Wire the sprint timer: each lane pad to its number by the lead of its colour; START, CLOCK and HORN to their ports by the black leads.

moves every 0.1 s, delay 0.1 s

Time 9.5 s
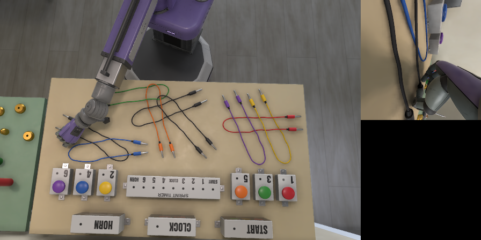C577 R380780298428566522470500404007t517529604i518566605m506536587r491531578l481532570e431739337

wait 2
R501500502500496500500t500503500i500496499
R501500503500492500500t500505500i501495499
R502500505499490500500i501495499
R501500504499491500500i501495499
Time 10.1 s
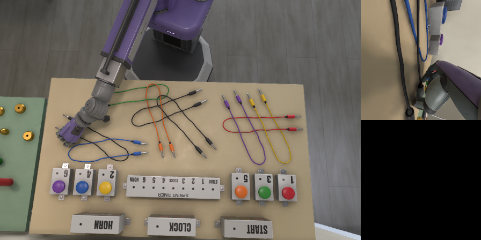C577 R381780299427565519475500403003t517531604i518563605m506536587r491531578l481532570e431739340

R501500503500494500500t500502500i500495499
Rt500498500i500499500
Rt501509494i502490494m500500497r500499497l501500498
R499500501t503521486i505481485m500498496r500499496l502499496
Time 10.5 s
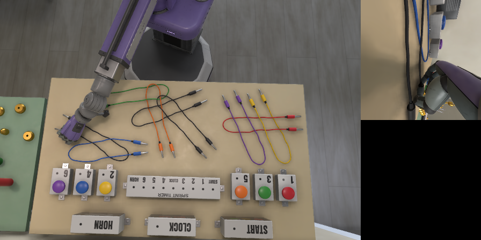C577 R381780299425565512484500401000t517533604i519560604m506536587r491531578l481532570e430739344

Rt504524483i506479482m500498496r500499496
Rt503520487i503485489m500498496r500499496l502500496
Rt502516490i502488493m500498496r500499496l502500496
Rt503516489i503487492m500498496r500499496l501499496
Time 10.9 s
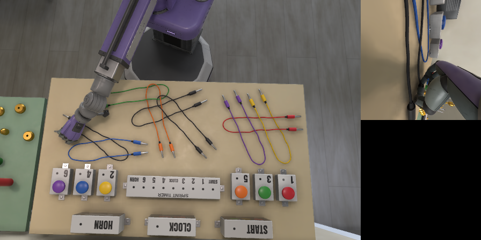C577 R381780299425565512484500401000t517535604i519557602m506534583r491530575l483531566e430739344

R500498500t503518486i503484489m500499496r500499496l501499496
R500496500t503521483i503482486m500499496r500499496l500499496
R500491500t503523480i505480483m500499496r500499496
R501486500t501520483i504483487m500499496r500499496l500500497
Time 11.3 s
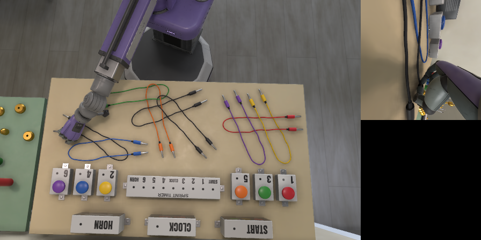C577 R381779299425565512484500401000t519536605i519558603m507532577r491529570l483530560e430739344

R503481498t501516487i503486491m500499496r500500496l501500497
R505480497t500511490i502490494m501499496r500500496
R503486498m500500497r500500496l500501499
R501494500m500501498
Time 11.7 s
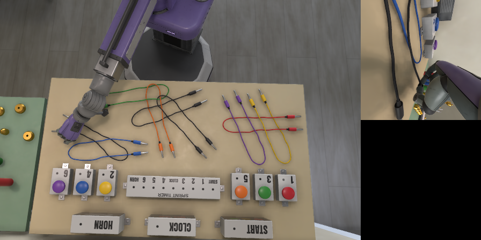C577 R382773298425565512484500401000t519536605i519558603m507531572r492528566l484530556e431734343

hold
hold
hold
R498508502
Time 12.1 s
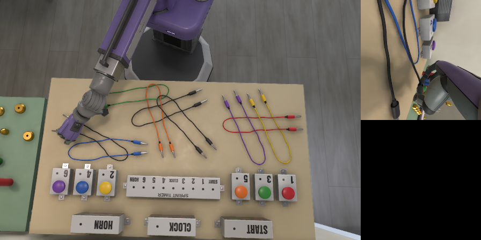C577 R383772298425565512484500401000t519537604i521558604m507532570r492528564l483531556e432732343

R497515503
R496518503
R497515503
R498511502
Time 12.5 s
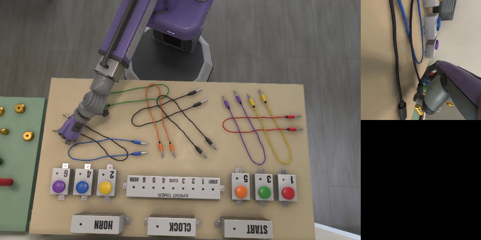C577 R382776299425565512484500401000t519537604i521559604m507532570r492528564l483531556e431736343

R499506502
R499503501
Rt501511491i501488492m500501499r500501499l501500501
R499501501t502514489i502485489
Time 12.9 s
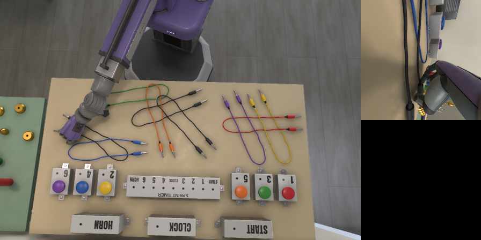C577 R381779299425565512484500401000t518537603i520559604m507532570r492528564l483531556e430739344

Rt503516487i503482487
Rt503519484i505480484
Rt503522482i506478482
Rt501513492i503488492r500500499
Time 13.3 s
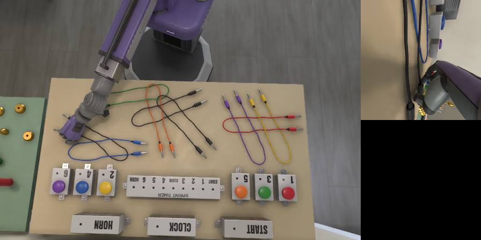C577 R381779299425565512484500401000t519537604i519559604m507533570r492529564l483531556e430739344

Rt499500500i500501500r500499500l499500500
Rt500499499r499500500l499500500
Rr500501500l501500500
Rt501498500i500501501r500501500l501500500
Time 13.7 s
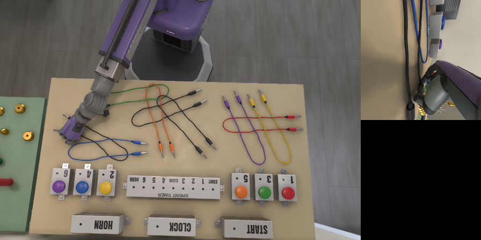C577 R381780299425565512484500401000t518537604i519560604m507533570r492528565l482531556e430739344

Rt500498500i500502500
Rt500494502i499505501m500500501l500500501
Rt499493501i499506501m500502505r500500503l500500506
Rt499495502i499504501m500502509l499500510
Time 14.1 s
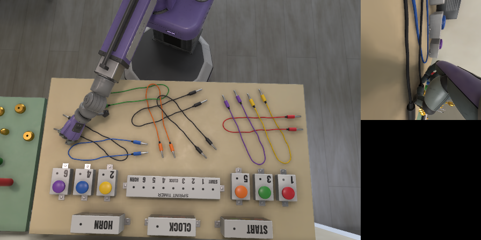C577 R381780299425565512484500401000t518534604i519562604m507533570r492529565l483531556e430739344

Rt499497500m500502512r500501509l500500506
Rt500500499m500501507l500501508
Rt500500499r499502506l500501505
Rm499501503r499501503l500501502
